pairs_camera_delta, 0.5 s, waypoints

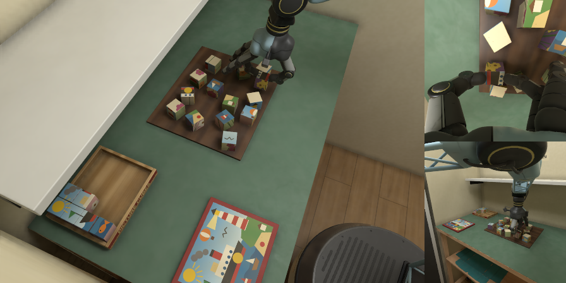R 157 -200 923, -6 52 85, -93 -35 15, 32, tips 0 -29 158, 30 114 166, 0 26 160, -30 110 167. Camera 738, 1 -54 -84

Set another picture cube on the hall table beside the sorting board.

position x=-38 y=+71 z=-87 rotation rx=+0.7 ry=-16.2 rz=-26.0 grip=-15 thumb thumb_x=+0 thumb_y=+2 thumb_z=-1 index index_x=+0 index_y=+0 index_z=+0 middle middle_x=+0 middle_y=-3 middle_z=-1 ring ring_x=+0 ring_y=+1 ring_z=+0
